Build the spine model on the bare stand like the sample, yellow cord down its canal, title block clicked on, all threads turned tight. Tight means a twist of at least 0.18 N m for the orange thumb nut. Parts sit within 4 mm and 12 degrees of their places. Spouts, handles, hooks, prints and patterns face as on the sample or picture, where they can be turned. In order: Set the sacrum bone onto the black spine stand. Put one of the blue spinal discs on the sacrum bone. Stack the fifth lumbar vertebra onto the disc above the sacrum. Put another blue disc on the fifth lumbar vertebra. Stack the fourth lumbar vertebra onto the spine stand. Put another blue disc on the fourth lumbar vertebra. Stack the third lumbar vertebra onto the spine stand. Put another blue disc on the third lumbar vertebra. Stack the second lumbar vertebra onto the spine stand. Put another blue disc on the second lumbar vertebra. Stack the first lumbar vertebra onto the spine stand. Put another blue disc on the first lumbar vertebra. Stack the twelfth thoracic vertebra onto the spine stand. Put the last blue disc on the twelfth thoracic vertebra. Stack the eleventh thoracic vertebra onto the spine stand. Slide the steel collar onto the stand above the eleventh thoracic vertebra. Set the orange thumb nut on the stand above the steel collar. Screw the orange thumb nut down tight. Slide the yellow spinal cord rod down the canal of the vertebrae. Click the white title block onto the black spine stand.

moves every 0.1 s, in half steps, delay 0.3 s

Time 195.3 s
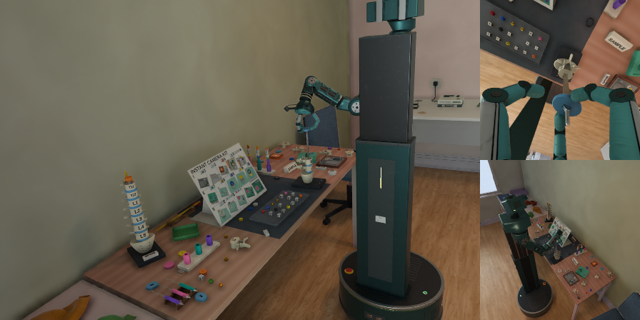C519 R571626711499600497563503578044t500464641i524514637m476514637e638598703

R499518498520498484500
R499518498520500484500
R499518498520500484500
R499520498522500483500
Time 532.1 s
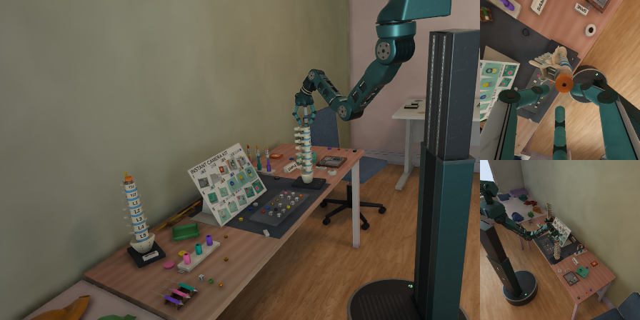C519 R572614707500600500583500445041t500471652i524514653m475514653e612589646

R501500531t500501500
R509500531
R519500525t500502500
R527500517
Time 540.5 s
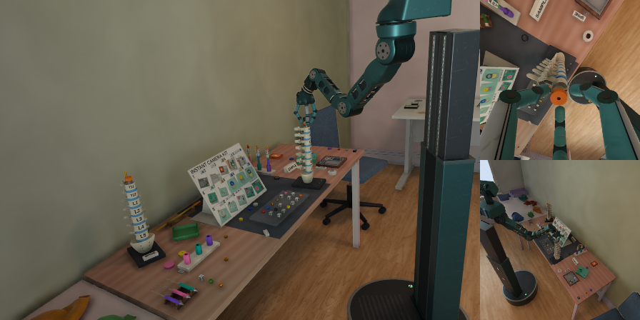C519 R574614713500600500583500445040t500472653i524514652m476514652e613586650

R480500487
R472500489m503498499
R468500497m503498499
R472500508
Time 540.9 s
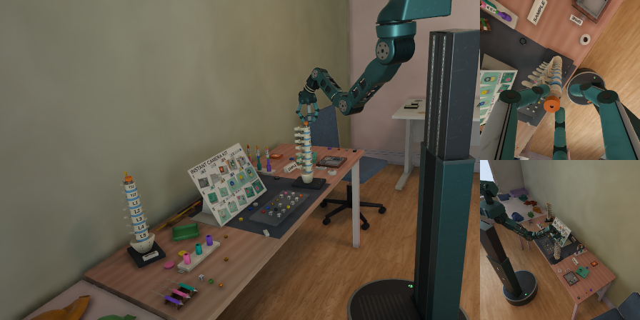C519 R577614717500600500583500445041t500472653i524514652m474515653e615584652

R477500519m504498499
R483500521
R482500498m505497499
R482500473
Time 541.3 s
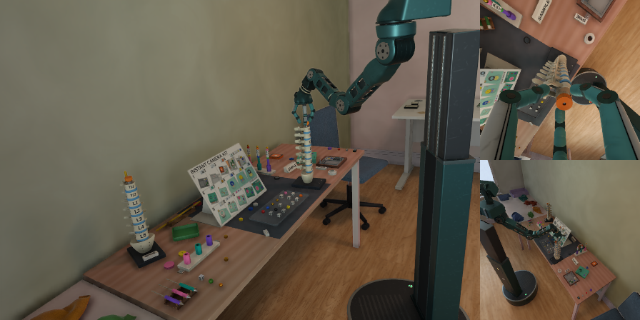C519 R571614716500600500583500445041t500472653i524514652m474515653e612583652

R495500470m502499499
R515500481m499501500
R524500485
R523502481m498501501
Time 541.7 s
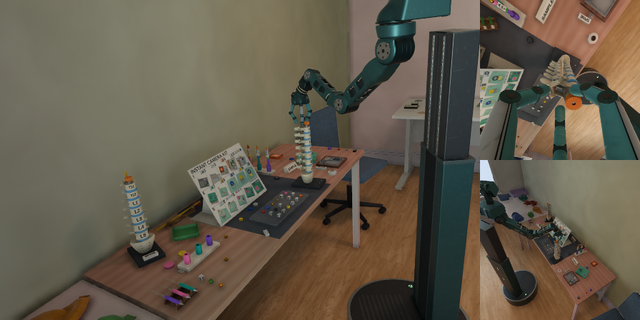C519 R568614715500600500583500445038t500472653i524514652m478513652e610582652

R516500475
R507500471
R494500472
R491500475
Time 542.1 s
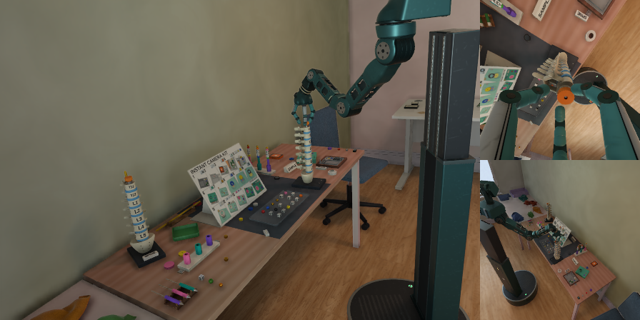C519 R572614712500600500583500445041t500472653i526515653m476514652e612585649

R512500484
R532500493
R527500508
R508500520
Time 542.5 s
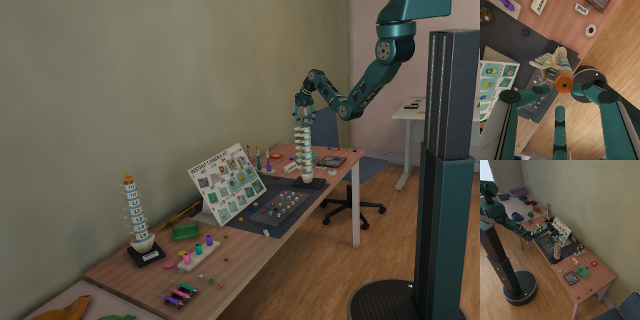C519 R572614707500600500583500445041t500472653i526515653m476514653e612589646

R499500529
R505500530
R516500528
R524500522t500502499
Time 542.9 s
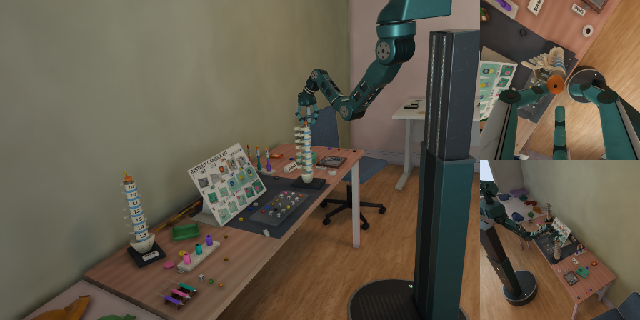C519 R575614708500600500584500445040t500471653i524514653m476514653e614589646

R530498511
R527498506
R508500518t500504499
R488500532t500505499
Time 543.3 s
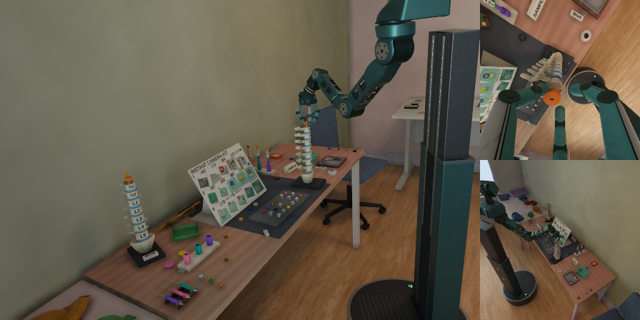C519 R578614713500600500583500445042t500469653i524514653m476514653e615587649

R479498522t500502499
R480500497t500499500
R476500486
R470500487
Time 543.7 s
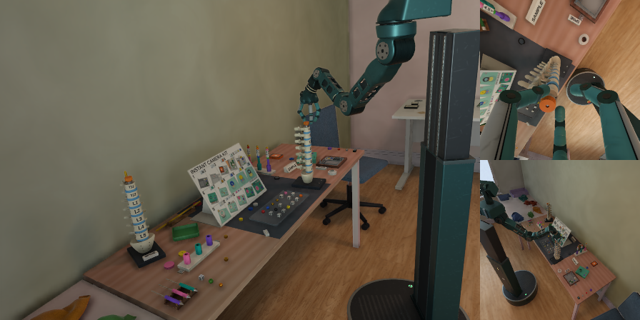C519 R579614718500600500583500445039t500473652i524514653m476514653e616585652

R468500497m501499499
R469500509
R477500519
R487500520m504498498
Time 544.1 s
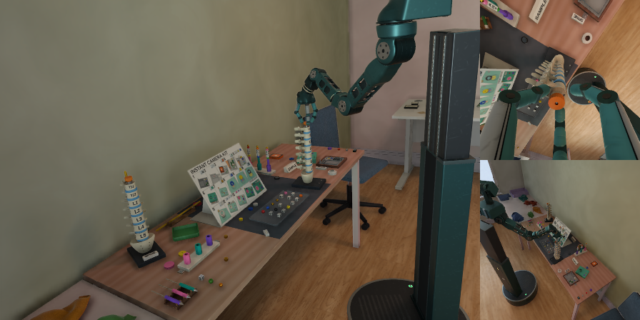C519 R574614715500600500583500445041t500472652i524514653m474515653e614584651

R510500492
R527500465
R525500465m505497499
R512498482
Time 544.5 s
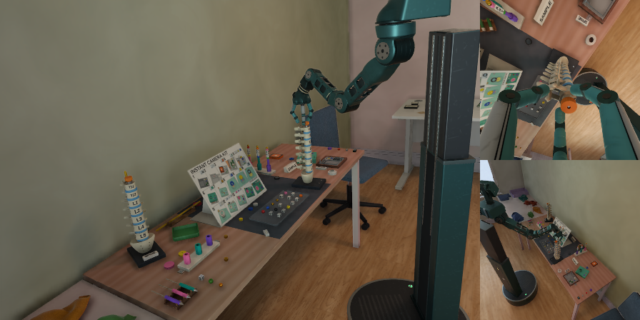C519 R570614718500600499583500445043t500472652i524514653m472516653e611581653

Rm500500501
Rm498501501
hold
hold
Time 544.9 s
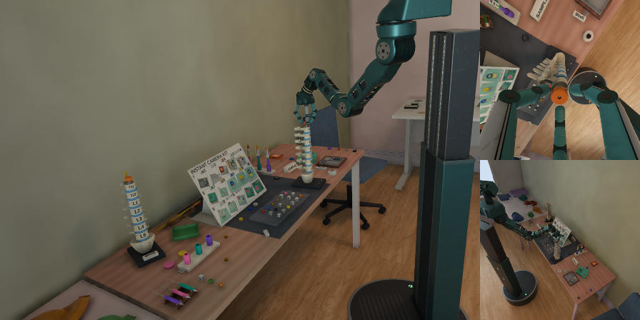C519 R574613713500600500583501445039t500471652i524514653m477513652e613586650

R473500502
R453502508
R470502505
R502500500
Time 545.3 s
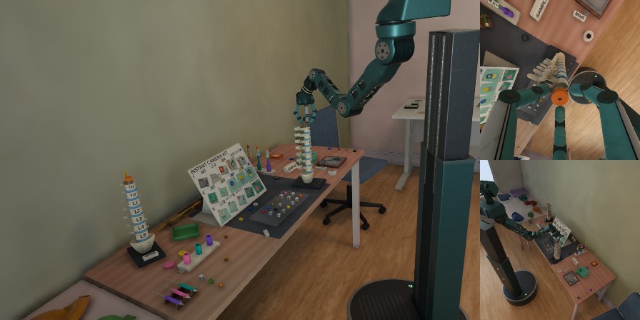C519 R574614713500600500583500445040t500471652i524514653m476514652e613586650

R519500490
R523500481i497498499
R517500473
R507500471i497498499
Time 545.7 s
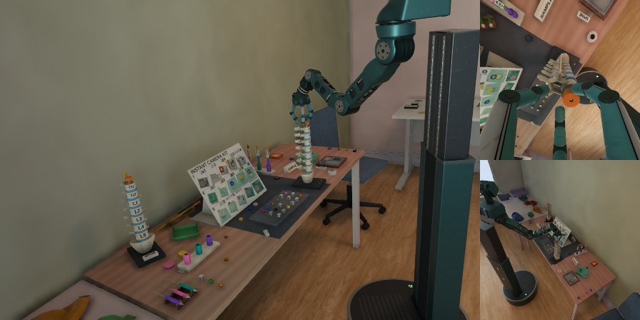C519 R570614714500600500583500445042t500471652i526515653m476514652e611584651

R496500474
R491500477
R510500484i497498499
R532500493
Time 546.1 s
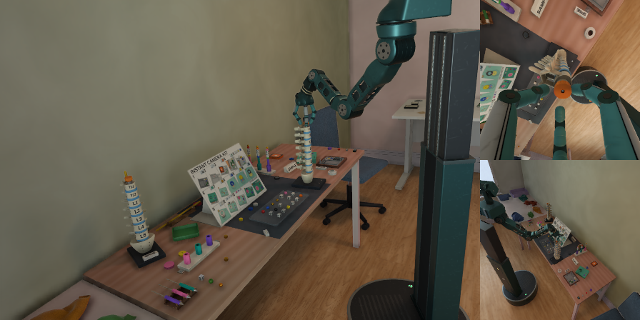C519 R572614709500600500583501445041t500471652i525515653m476514652e613587647

R529500507i499500500
R508498520i501501500
R499498529
R505500532
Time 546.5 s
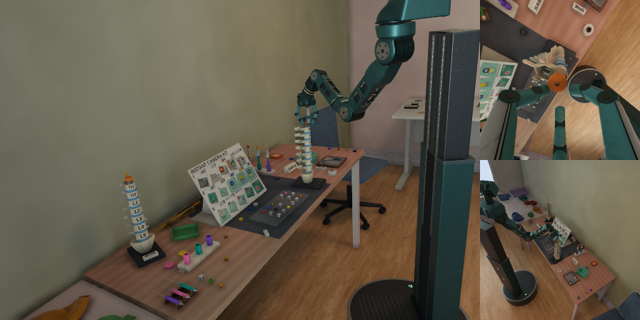C519 R575614706500600500583500445039t500471652i523513652m476514652e614590645

R516502528t500502500
R524500522
R530500511t500503499
R524498502t500504499
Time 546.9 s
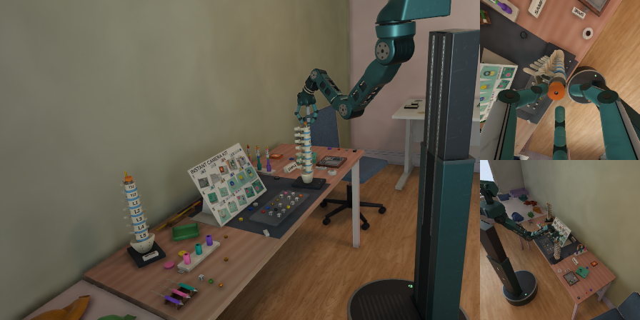C519 R575614711500600500584500445041t500470653i524514652m476514652e614588648

R491500496
R458500494t500506498
R458500494t500506498
hold
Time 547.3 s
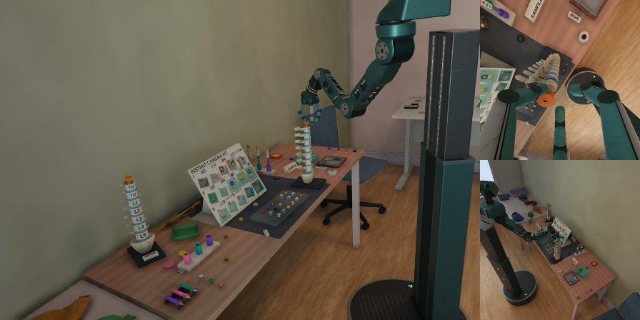C519 R580614714500600500583500445042t500468653i524514652m476514652e617587649

R496498499t500499500
R500498500t500497501
Rt500500501i498499500m502499500
Rt500501500i497499499m503498499
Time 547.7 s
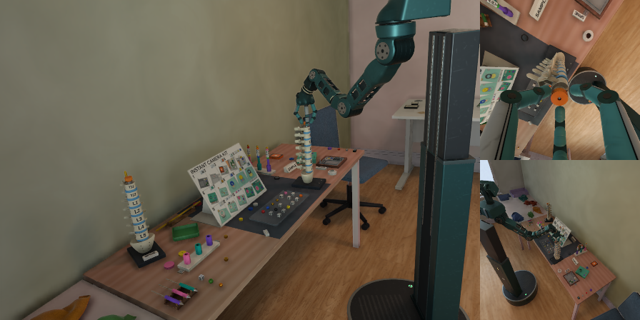C519 R574614713500600500583500445038t500475651i524514652m476514652e613586650

Rt500506498i493496497m508495497
Rt500501500i499500500m501499500
R498500500500492500500t500504499i496498499m504498499
R500500500500456500500t500498501i503501502m497502501
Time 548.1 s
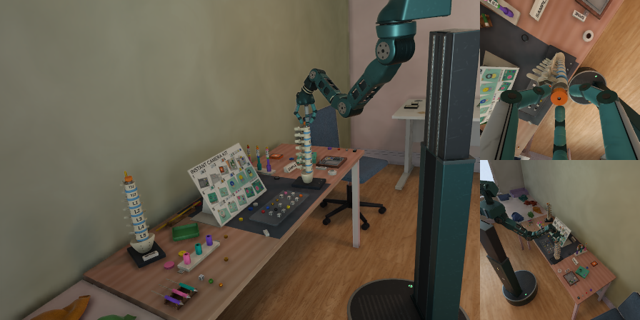C519 R574614713500600500583500445035t500474652i522513652m478513652e613586650

R502500500500416500500t500498501m497501501
R502500500500394500500
R500500502500390500500
R500498502500390500500
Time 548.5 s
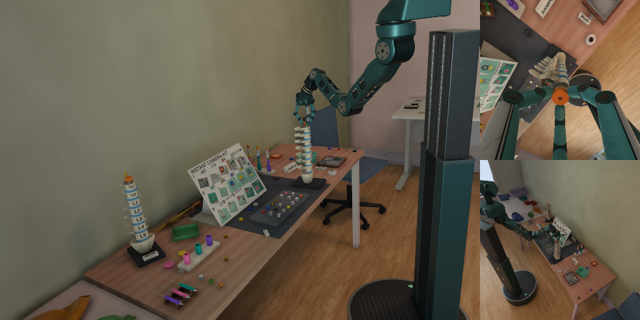C519 R574614713500600500593500462031t500476652i521512651m480512651e614585651

R500498500500396502500
R498498500500432502500
hold
R500500498500496500500
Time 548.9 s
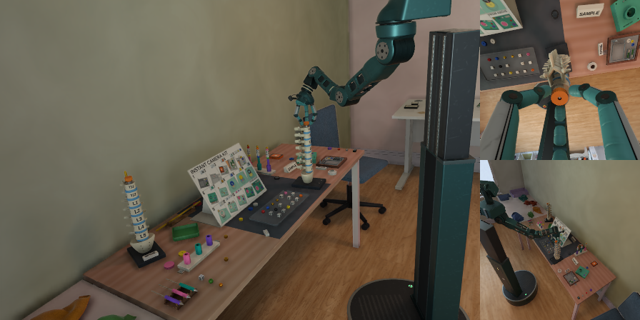C519 R574614713501600500596499529035t500475652i522513652m478513652e613576659

hold
hold
hold
hold
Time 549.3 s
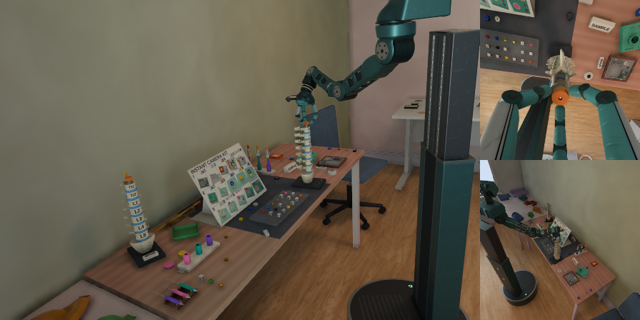C519 R574614713500600500582500557035t500475652i522513652m478513652e612570663

R500500502
hold
R500500500
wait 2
R500500500t500505500i496497500m504498500
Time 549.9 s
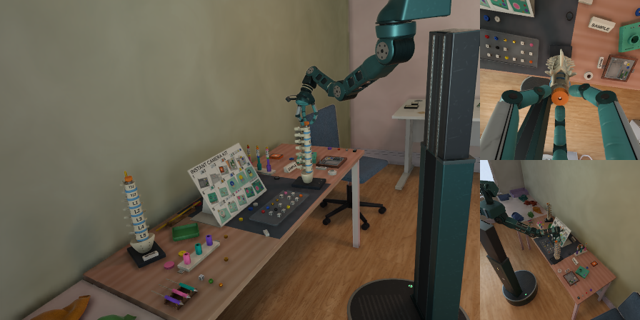C519 R574614713500600500583500557035t500475652i522513652m478513652e612570663

Ri492495500m508495500
Rt500505500i496498500m504498500
Rt500501500m504498500
Rt500503499i496498498m503498499
Rt500506497i491495496m507496496
Rt500509496i488493494m511494494
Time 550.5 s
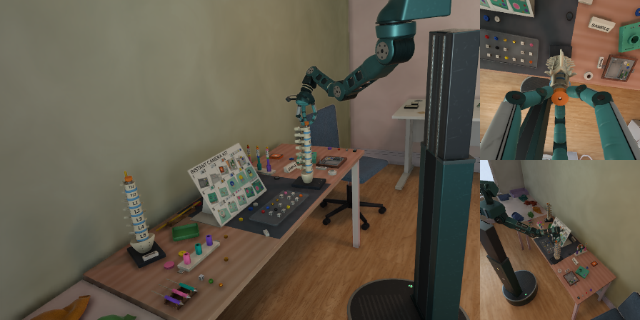C519 R574614713500600500583500557026t500478653i518511653m482510653e612570663

Rt500507497i490494496m508495496
Ri491495496
hold
R500500500
hold
R500502500500516500500
R500502500500546500500
R500502500500570500500
R500500500500578500500t500508497i490494495m509495495
R500500500500578500500i489493495m511494495
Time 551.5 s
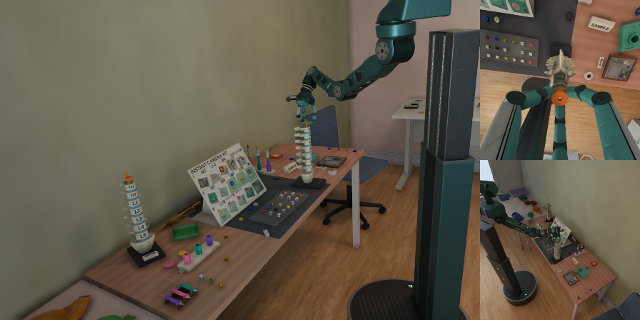C519 R574614713500600500584500553023t500479652i517510652m483510652e612570662

R500502500500578500500t500510496i488493494m512493494
R500500500500578500500t500509496
R500500498500578500500
R500500500500578500500
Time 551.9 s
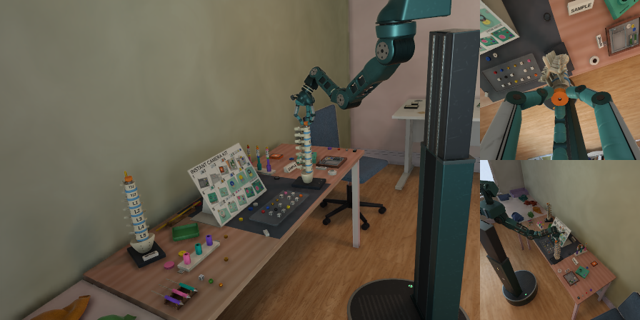C519 R574614713500600500599500511023t500480652i517510652m483510652e614579656

R500500500500578498500
R500500500500560500500
R500500500500532500500t500507497i490494495m510494495
Rt500506498i492495496m508495496
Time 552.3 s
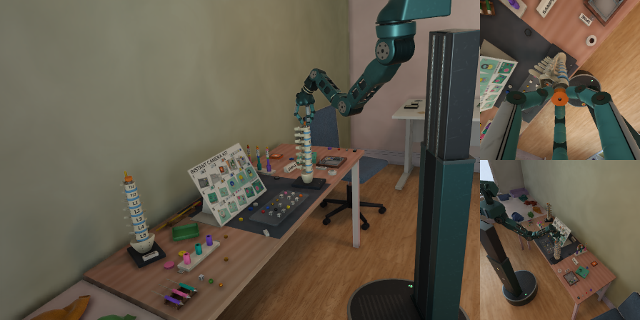C519 R574614713500600500587500451023t500480652i517510652m483510652e614585650

Ri491495496m509495496
Rt500507497i490494495m511494495
Rt500504499i495497498m506497498
Rt500500499i500500501m501500500
